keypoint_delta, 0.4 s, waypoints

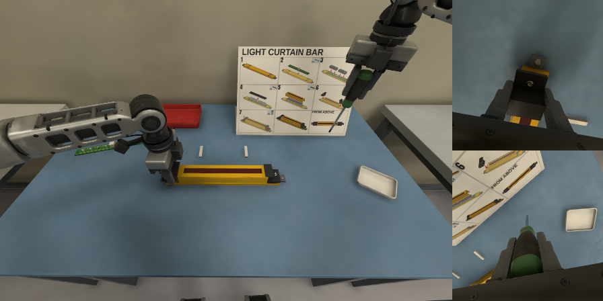R 341 244 422, 0 100 0, 89 0 -45, 29. L -157 422 287, 0 100 0, 1 0 100, 44. Base. Head -2 49. Camera 470, 0 75 66, 100 0 0

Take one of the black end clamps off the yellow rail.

R500499500508500495491500504 L485505432501499489501499510 B500500500
